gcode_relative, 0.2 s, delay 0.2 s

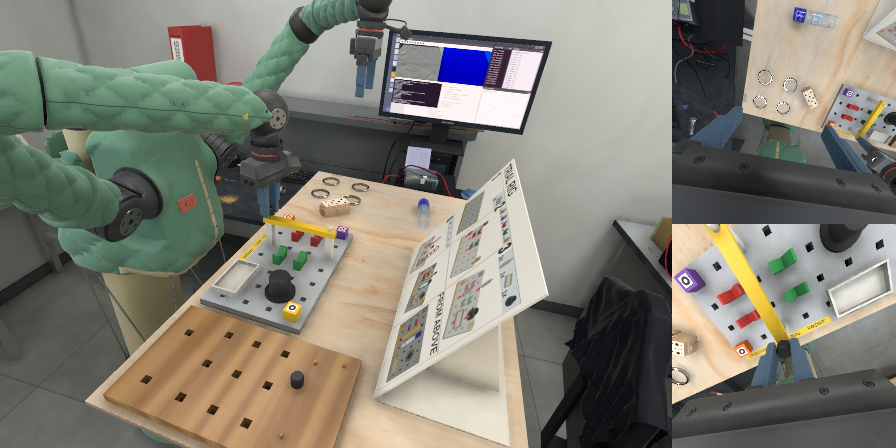R 509 -220 1187, 0 0 -100, -31 -95 0, 19. L 633 110 1401, 0 0 -100, 0 -100 0, 110. Base. Camera 817 -861 1581, -20 83 -52, 96 27 6

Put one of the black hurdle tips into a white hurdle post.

T1 G91 G1 X0.7 Y-0.5 Z-1.4 A0.0 B0.0 C0.0 S8.8
